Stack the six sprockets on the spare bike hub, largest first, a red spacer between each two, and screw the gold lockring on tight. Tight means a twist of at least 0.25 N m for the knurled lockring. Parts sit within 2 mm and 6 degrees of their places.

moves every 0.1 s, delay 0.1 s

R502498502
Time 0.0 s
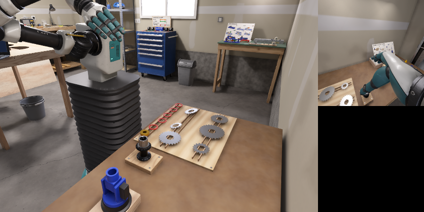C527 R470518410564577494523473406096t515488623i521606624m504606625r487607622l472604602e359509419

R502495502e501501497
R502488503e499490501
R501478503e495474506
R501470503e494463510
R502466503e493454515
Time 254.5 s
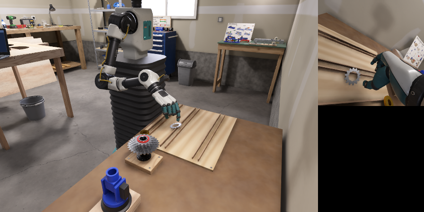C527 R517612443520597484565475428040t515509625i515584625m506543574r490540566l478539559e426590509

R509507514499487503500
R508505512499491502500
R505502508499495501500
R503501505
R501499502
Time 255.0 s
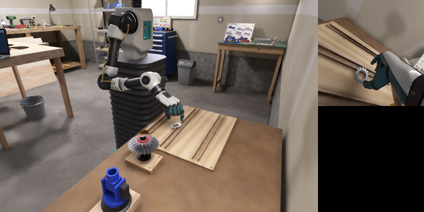C527 R521615449518597486577477441040t515509625i515584625m506543574r490540566l478539559e428591513

hold
hold
R500509501
R500519501
R500522501
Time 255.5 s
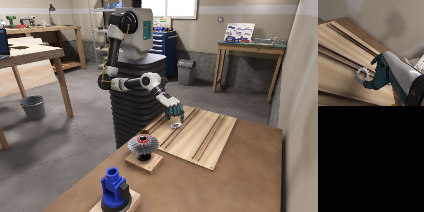C527 R521619449518597486577477441040t515509625i515584625m506543574r490540566l478539559e429592514

R501517500
R504509499
R507503497
R509500496
R509500495
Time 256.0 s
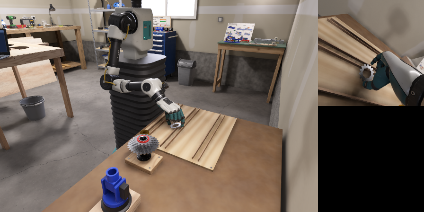C527 R523624448518597486577477441041t515508624i515584625m506543574r490540566l478539560e432593516

R509500495500500500500t500502500
R509500495
R509500496t500503500
R509500496
R506500498
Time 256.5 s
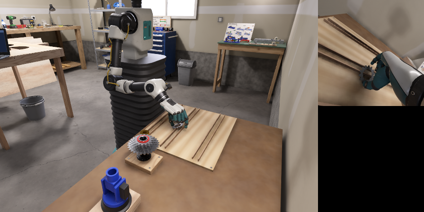C527 R526624446518597486577478441040t514508624i515584625m506543574r490540566l478539560e436593514

Rt501503500
R501497500
R501494500
R500489501t501502500
R499484502t500499500
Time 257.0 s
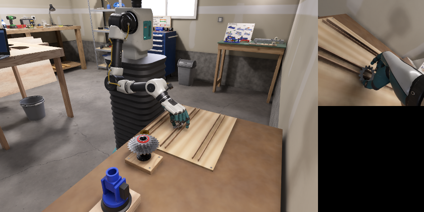C527 R527623445518597486577478441038t515511624i515584625m506543574r490540566l478539560e438594514

R498481502
R498480502
R499486502t500499500
hold
hold
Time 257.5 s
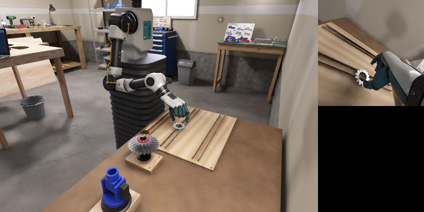C527 R526616445518597486577477441039t515510624i515584625m506543574r490540566l478539560e436593512

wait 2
Rt500497501i500503501
Rt500491501i500510501
Rt500486500i500513500
Rt500484499i500517498
Rt501490499
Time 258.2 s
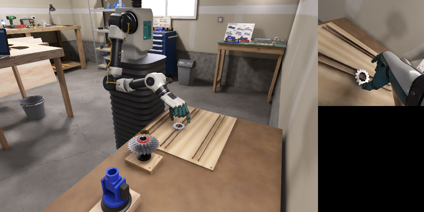C527 R527616445518597486577477441056t515499625i515596626m506543574r490540566l478539560e436593512

Rt500492498
hold
hold
hold
R500498501501499502500t500514501i500485501
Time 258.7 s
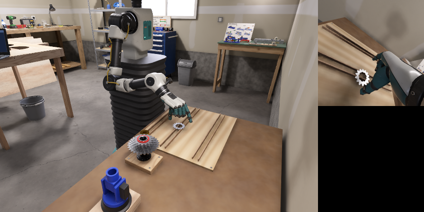C527 R527616445518597486577477441071t515488623i515605624m506543574r490540566l478539560e436593512

R500498501503497505500t500516499i500483498
R501500501505495508500t500516497i500485496
R502503502506495509500t500511490i500491491
R501506502506495509500t500505494i500495493
R501507502506496508500t500503495i500496493
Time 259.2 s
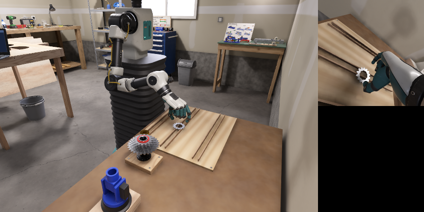C527 R526617446509599493582489444040t515509618i515584618m506543574r490540566l478539560e439592508

R500508502505496507500t500502498i501500500
R500507502504497505500t500506497i501496500m500500499r500500499l501501499
R500504502502498503500t500502499i500499500m500501500r501500500l501501500
Rt500504500i500495498m500500498r500500499l500501499
Rt500507500i500493498m500500497r500500497l500500497
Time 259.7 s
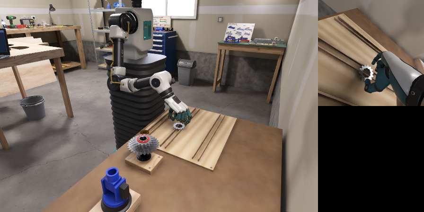C527 R526621447500600500586500448034t515513614i515580615m506544574r490540565l479539559e444591506

Rt500508499i501492498
Ri501494498m500500497r500500497l501500497
R500503501t500494500i500506500m500500503r500500503l500500503
R500511501t500491498i499509500r500500502l500499502
R500516502t500492498r500500502l500499502
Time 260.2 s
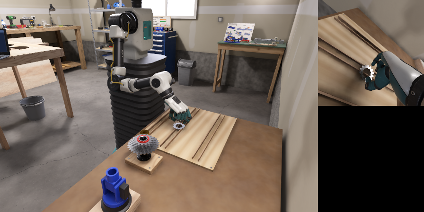C527 R526621447500600500586500448027t515518614i516576613m506543572r490540564l479539558e444591506

R500514502r500500502l500500501
R500509501
hold
hold
R500499501
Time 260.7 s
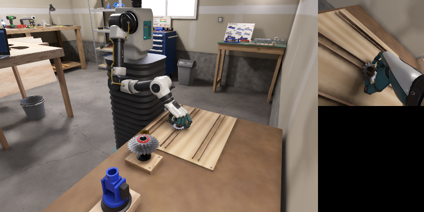C527 R526627447500600500586500448036t515512611i515582613m506544574r490540566l478539559e444592508

hold
Rt499500500
hold
hold
R500500501
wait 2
Rt500501501
hold
Rt500502500i500498500
Rt501505499i501495499m500500499r500501498l501500499
R501498501t501506499i501494499m500500497r500500497l501500497
hold
Rm500500497r500500497
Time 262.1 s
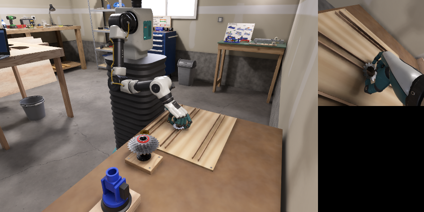C527 R526627447500600500586500448034t515513611i516581612m506544572r490540564l479539558e444592508

Ri500496500m500500497r500500497l500500498
Rm500500497l500500498
Rm500500497r500500497l500501498
hold
R500499500m500500497r500501498l500501498
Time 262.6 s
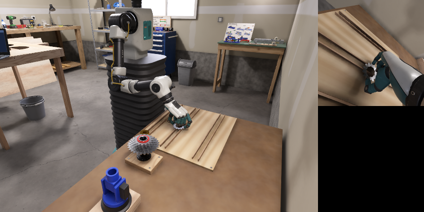C527 R526627447500600500586500448033t515514611i515580612m506544568r490540560l479540554e444592508

R500497500
R500494501
R500491501t500503499i500497499m500501499r500501499l500501499
R500488501
R500486501r499501499
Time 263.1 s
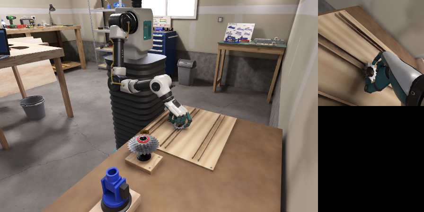C527 R526624447500600500586500448032t515515611i515579612m506545565r490541558l478541552e444592507

R501485501r499501499
R500486501
R500490501
R500495501
hold
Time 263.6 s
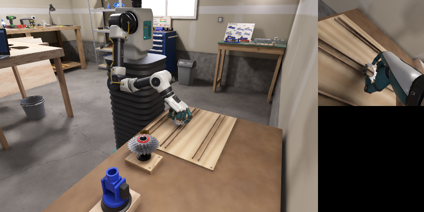C527 R526620447500600500586500448032t515515611i515579612m506545565r490542558l478541552e444591506

hold
hold
R495495494498501499500
R489491486494502497500
R483488480490504494500
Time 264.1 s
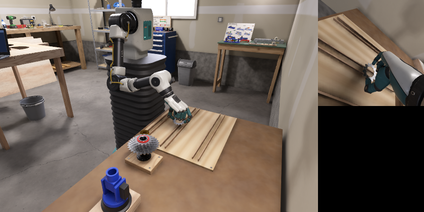C527 R525619445501600498585499448032t515515611i515578612m506545565r490542558l478541552e443591505

R482487480486505491500
R482487480484505489500
R483487481483505488500
R483487480483506488500
R482486479484507488500
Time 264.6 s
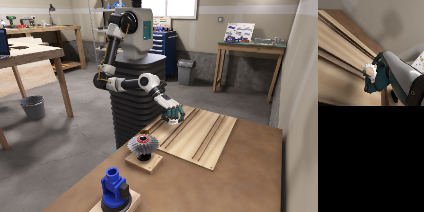C527 R517613434515595475578473444032t515515611i515578612m506545565r490542558l478541552e426587502

R479484473488509491500
R475481466492511493500
R472479459496513495500
R470479456499514497500
R477484465502511500500t500497500i500504500m500499510r500498508l501498507
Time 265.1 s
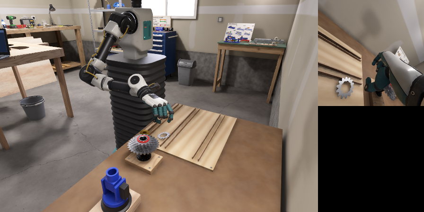C527 R506605418521588458564455438028t515517610i516576611m506545565r490542558l478541552e412577495

R488491481502507501500t500499500i500501500m500499508r500498507l501498506
Rt500501499i500499499m500500503r500500503l501499502
Rm500500497r500500497l500500498
R501498501500500500500r500500497
Rm500500497r500500497l500500498
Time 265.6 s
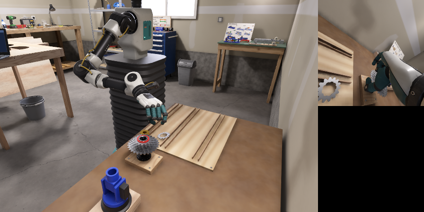C527 R501602411517589458559456432028t515517610i516576610m506544570r490541562l479540556e408569487

R500499500m500500497r500501497l501501498
Rm500500497
Rt500497498i500502497m500500503r500500503l500500503
Rt500497500i500502500m500500507r500499507l500499506
Rt500501499i500499499m500500504r500500504l500499503
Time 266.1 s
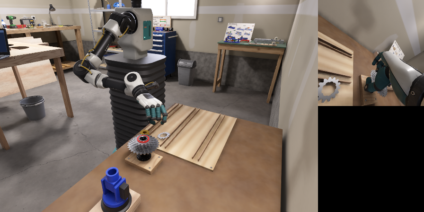C527 R501602410517589458559457432028t515517608i516576609m506544568r490541561l479540555e408568487

R501499503500501500500t499496503i499505504m500500505r500500504l500499503
R502499507502503498500t500496503
R504500511504506497500
R505503514506510495500t500498501
R505506515508513494500
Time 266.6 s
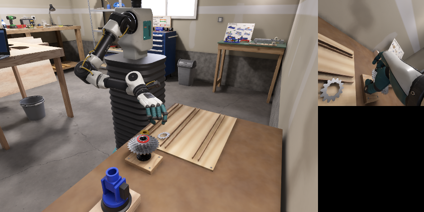C527 R501603413518590460554457427035t515512612i515582613m506543575r490540566l478539559e409570489

R505509515509515494500
R504511514509516494500
R505512514509516494500
R504513513509516494500
R504513513510516495500
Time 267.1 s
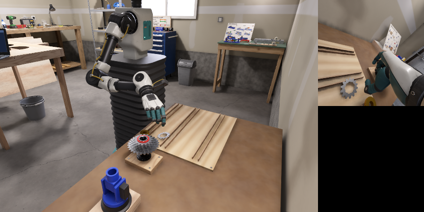C527 R504609421519594470526466410036t515512612i515582613m506543575r490540566l478539559e421584500

R504514512510517495500
R504514512510517496500
R504515512510517496500
R504514511509516496500
R503514510509515497500
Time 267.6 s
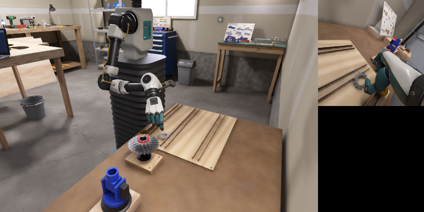C527 R505616426519596480500479402036t515512612i515582613m506543575r490540566l478539559e431590506

R503511508508513497500
R502509507507512498500
R501507505505510498500
R501505503504507499500
hold
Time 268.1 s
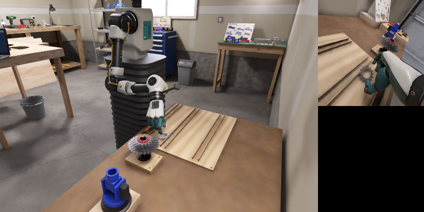C527 R506621429520597487480491403036t515512612i515582613m506543575r490540566l478539559e439593510

hold
hold
R501506501
R501514500
R502517500
R501513500
